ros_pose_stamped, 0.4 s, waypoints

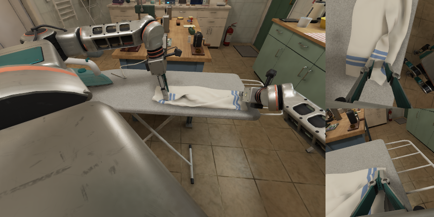R 782 231 900, 61 55 -57, 67 -74 0, 0. L 479 464 925, 16 -16 -98, -69 -72 1, 36. Camera 124 63 1328, 46 55 -69, 77 -64 0
right_pose: {position: {x: 0.7823, y: 0.2315, z: 0.9000}, orientation: {x: -0.827, y: -0.317, z: -0.433, w: 0.166}}
right_gripper: {position: 0.0000}
left_pose: {position: {x: 0.4793, y: 0.4645, z: 0.9254}, orientation: {x: 0.923, y: -0.368, z: 0.102, w: 0.044}}
left_gripper: {position: 0.0360}

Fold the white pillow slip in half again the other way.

right_pose: {position: {x: 0.7823, y: 0.2314, z: 0.8981}, orientation: {x: -0.828, y: -0.317, z: -0.431, w: 0.165}}
left_pose: {position: {x: 0.4805, y: 0.4656, z: 0.9229}, orientation: {x: 0.922, y: -0.373, z: 0.095, w: 0.042}}
